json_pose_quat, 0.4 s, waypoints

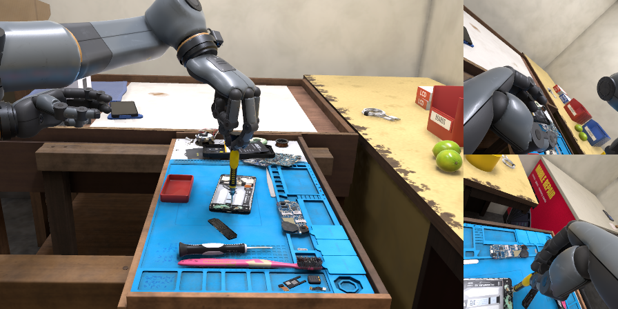R 728 -153 129, 1 -9 -100, 45 -89 9, 4, tips 17 35 123, 24 55 125, 6 56 124, -14 43 56. L 540 25 150, 89 -45 -6, -46 -89 -5, 42, tips 17 -17 124, 26 -76 124, 6 -75 124, -13 -41 66. Camera 451 -746 353, 39 85 -36, 91 -40 3
{"right": {"position": [0.728, -0.153, 0.129], "rotation": [0.045, 0.972, 0.230, -0.005], "gripper": 0.004, "thumb": [0.017, 0.035, 0.123], "index": [0.024, 0.055, 0.125], "middle": [0.006, 0.056, 0.124], "ring": [-0.014, 0.043, 0.056]}, "left": {"position": [0.540, 0.025, 0.150], "rotation": [0.142, 0.704, -0.189, 0.669], "gripper": 0.042, "thumb": [0.017, -0.017, 0.124], "index": [0.026, -0.076, 0.124], "middle": [0.006, -0.075, 0.124], "ring": [-0.013, -0.041, 0.066]}}

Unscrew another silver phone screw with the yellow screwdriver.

{"right": {"position": [0.726, -0.150, 0.127], "rotation": [0.043, 0.806, 0.590, 0.012], "gripper": 0.000, "thumb": [0.018, 0.046, 0.120], "index": [0.024, 0.049, 0.123], "middle": [0.006, 0.051, 0.122], "ring": [-0.013, 0.043, 0.056]}, "left": {"position": [0.540, 0.026, 0.150], "thumb": [0.017, -0.017, 0.123], "index": [0.027, -0.076, 0.124], "middle": [0.006, -0.076, 0.124]}}
